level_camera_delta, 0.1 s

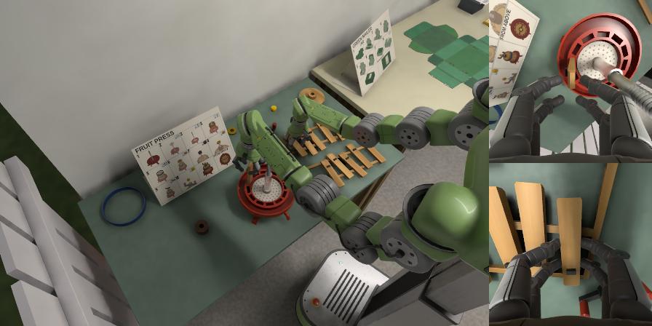R 241 1236 950, 1 100 0, -86 1 -51, 25, tips 18 -20 146, 18 21 146, -18 21 146, -18 -20 146. L 14 1046 690, -2 100 1, 92 3 -39, 25, tips 19 21 146, 18 -20 147, -18 -17 146, -18 17 146. Base. Camera 1220, 0 83 56, 100 0 0

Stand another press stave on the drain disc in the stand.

R501487499500500500485t500514495i500480492m500480493r500520492 L482478491508499491502t500500500i500498500m500497501r500503501 B500500500
